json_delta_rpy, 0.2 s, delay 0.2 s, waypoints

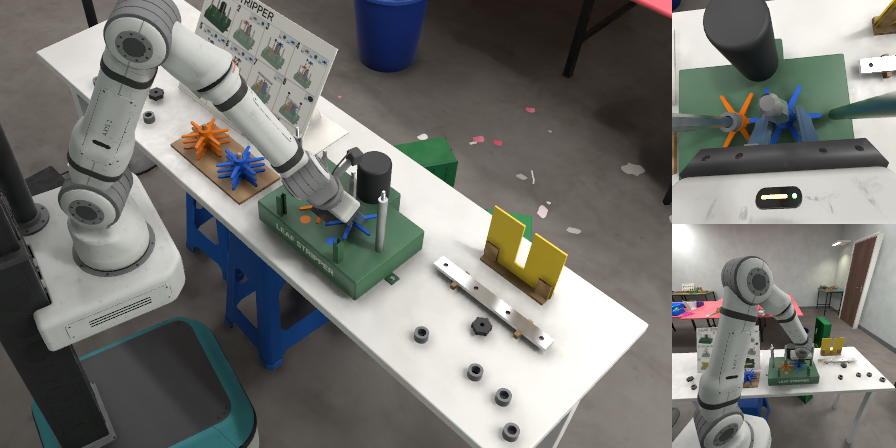R 499 -202 103, 52 13 -84, 24 -97 0, 31. Base. Camera -46 -1087 1252, 33 57 -75, 87 -49 1

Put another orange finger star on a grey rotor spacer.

{"arm": {"position": {"x": -2.3, "y": -0.4, "z": 7.1}, "rotation": {"roll": -0.3, "pitch": -0.4, "yaw": 0.2}, "grip": 0.34}, "base": {"forward": -0.2, "left": 0.0, "turn_left": 0.0}}
